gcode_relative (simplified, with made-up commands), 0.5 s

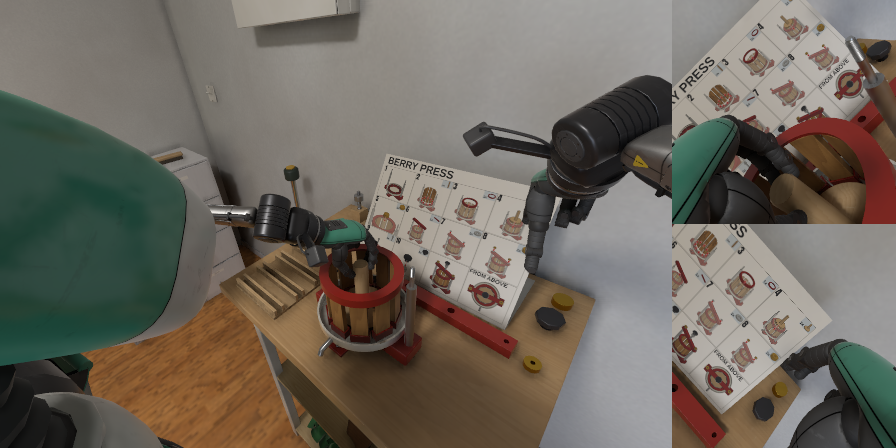R 558 -262 293, 0 0 -100, 100 -1 0, 96, tips 15 -12 123, 23 106 124, 6 106 125, -10 40 66, -21 39 60. L 535 9 169, 20 -11 -97, -83 51 -23, 25, tips 14 -25 124, 24 -65 126, 6 -65 125, -10 -43 56, -22 -42 51. Base. Camera 119 -205 580, 71 44 -54, 47 -88 -10

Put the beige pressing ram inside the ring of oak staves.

T2 G91 G1 X-0.5 Y-0.2 Z-1.4 A0.0 B0.0 C0.0 S43.9
T2 M100 (thumb) 0.7 10.9 0.1
T2 M100 (index) 0.0 -11.7 0.1
T2 M100 (middle) 0.0 -11.8 0.3
T2 M100 (ring) 0.1 1.2 2.2
T2 M100 (little) -0.5 -0.8 2.7
